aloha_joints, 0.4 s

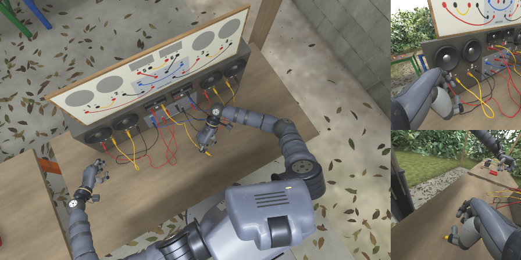R joints 38 29 -60 83 96 -81 -56, 375 -65 133, -44 0 -90, -19 98 10, 12, tips 18 28 106, 17 66 108, 6 43 74, -10 40 66, -21 39 60. L joints 5 70 -26 79 -32 37 122, 505 419 205, 16 -57 -81, -93 18 -31, 11, tips 17 -28 106, 17 -66 108, 6 -44 74, -10 -40 66, -21 -39 59. Torso joints 886. Base. Camera 171 118 1355, 25 -13 -96, -47 -88 0
[0.094, 1.228, -0.461, 1.384, -0.564, 0.652, 2.125, 0.12, 0.017, -0.028, 0.106, 0.017, -0.066, 0.108, 0.006, -0.044, 0.074, -0.010, -0.040, 0.066, -0.021, -0.039, 0.059, 0.669, 0.500, -1.050, 1.440, 1.674, -1.422, -0.979, 0.12, 0.018, 0.028, 0.106, 0.017, 0.066, 0.108, 0.006, 0.043, 0.074, -0.010, 0.040, 0.066, -0.021, 0.039, 0.060, 0.886, 0.000, 0.000, 0.000]

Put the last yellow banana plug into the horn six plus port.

[0.094, 1.227, -0.461, 1.384, -0.564, 0.651, 2.124, 0.12, 0.017, -0.028, 0.106, 0.017, -0.066, 0.108, 0.006, -0.044, 0.074, -0.010, -0.040, 0.066, -0.021, -0.039, 0.059, 0.764, 0.429, -1.190, 1.449, 1.617, -1.508, -1.013, 0.12, 0.018, 0.027, 0.107, 0.017, 0.066, 0.107, 0.006, 0.043, 0.075, -0.010, 0.040, 0.066, -0.021, 0.040, 0.059, 0.886, 0.000, 0.000, 0.000]
